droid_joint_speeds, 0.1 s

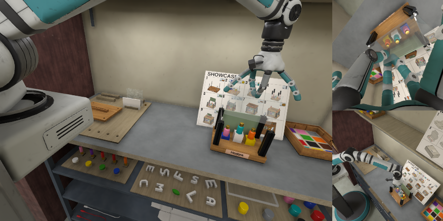R joints 55 50 57 0 70 -50, 462 -585 298, 2 -5 -100, 100 -8 3, 0, tips 0 -8 147, 112 -36 130, 6 6 147, -4 6 150, -110 -36 131. Torso joints 824. Base. Camera -143 -376 486, 87 19 -46, 24 -97 6

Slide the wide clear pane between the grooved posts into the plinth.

[0.01, 0.03, -0.04, 0.00, 0.01, -0.01, 0.86, 0.000, 0.000, 0.000, 0.000, 0.000, 0.000, 0.000, 0.000, 0.000, 0.000, 0.000, 0.000, 0.000, 0.000, 0.000, 0.000, 0.000, 0.000, 0.00]
